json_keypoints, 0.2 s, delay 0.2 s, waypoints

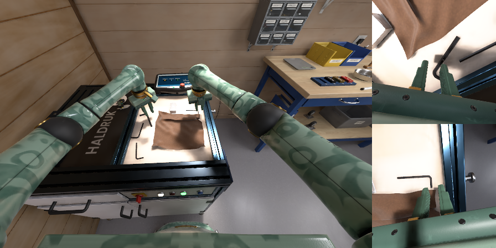R 641 -71 945, 19 -10 -98, 14 -98 12, 18. L 611 193 944, 9 -4 -99, -66 75 -9, 24. Base. Head 0 49. Camera 139 1 1387, 66 0 -75, 0 -100 0
{"right": {"points": [618.4, -59.7, 1062.2, 638.1, -52.7, 942.5, 643.4, -89.8, 947.2]}, "left": {"points": [599.7, 197.7, 1062.9, 596.4, 209.2, 941.5, 625.2, 176.3, 945.6]}, "base": [0.0, 0.0, 0.000], "head": [0.000, 0.850]}

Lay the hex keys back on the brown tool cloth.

{"right": {"points": [631.1, -67.7, 1057.5, 650.8, -52.0, 938.9, 646.7, -86.6, 938.8]}, "left": {"points": [604.7, 206.0, 1059.5, 595.7, 225.0, 939.6, 614.0, 188.5, 939.4]}, "base": [0.2, -0.1, 0.000], "head": [0.002, 0.851]}
